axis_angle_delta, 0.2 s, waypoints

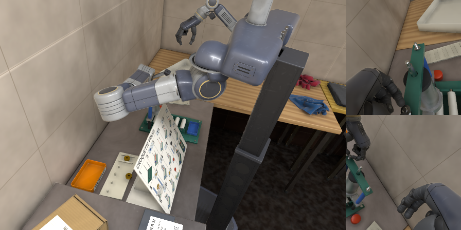R 422 -311 1238, 0 0 -100, 71 71 0, 42, tips 15 18 125, 24 76 125, 7 75 125, -10 41 66, -22 39 59. L 432 -9 1036, -14 -14 -98, -74 67 1, 3, tips 17 -33 106, 18 -58 108, 7 -44 67, -10 -42 59, -21 -41 54. Base. Camera -123 825 1744, 34 -69 -63, -85 -52 10

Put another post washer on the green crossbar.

right position: 0.0 -0.1 0.0; gripper: 4.4; thumb: 0.0 0.0 0.0; index: 0.0 0.0 0.1; middle: 0.0 0.0 0.0; ring: 0.0 0.0 0.0; little: 0.0 0.0 0.0
left position: 0.0 0.0 -0.9; rotation: -0.61 -0.18 -0.77 0.8; gripper: 0.1; thumb: 0.0 -0.1 -0.1; index: 0.1 0.2 -0.2; middle: 0.0 0.0 -0.2; ring: 0.0 0.0 0.0; little: 0.1 0.0 0.0
base: 0.0 0.0 0.0
